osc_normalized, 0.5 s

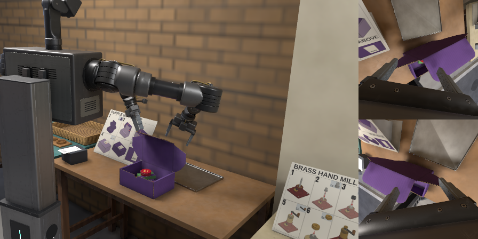R 452 -384 276, 11 40 -91, 25 -90 -37, 102. L 512 -131 275, -8 -43 -90, -69 -62 36, 102. Base. Camera -987 -1004 787, 89 38 -25, 40 -91 5

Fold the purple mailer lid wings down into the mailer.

[-0.009, -0.016, -0.012, 0.000, 0.000, 0.000, -0.86, -0.006, -0.019, -0.011, 0.045, 0.048, 0.085, -0.85, 0.000, 0.000, 0.000]
